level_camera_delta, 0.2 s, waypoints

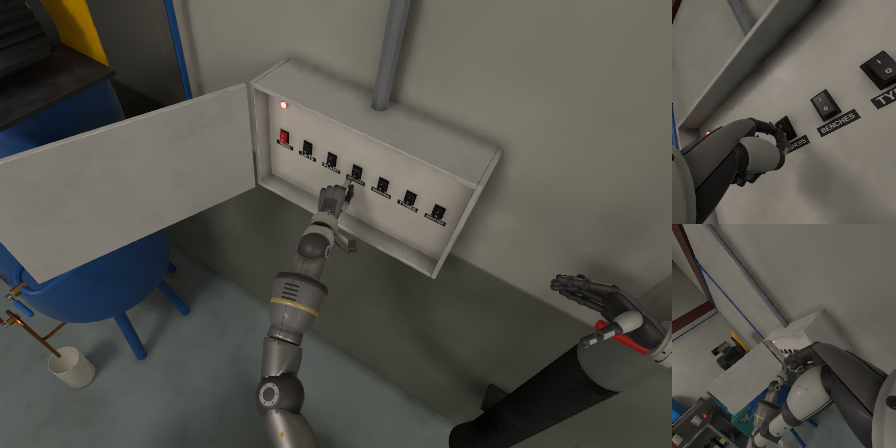R 400 512 284, -99 16 -2, -2 -1 100, 81, tips 13 -10 103, 18 89 104, 3 90 105, -11 90 102, -24 88 86. L 97 752 715, 39 54 75, 0 81 -59, 0, tips 28 -65 79, 22 -82 104, 4 -34 54, -9 -32 49, -19 -32 46. Camera 2014, 7 77 63, 100 -9 0

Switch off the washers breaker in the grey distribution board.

R503501505500500500500 L507507504496501502500t500500500i503485496m500500500r500501501l501500501
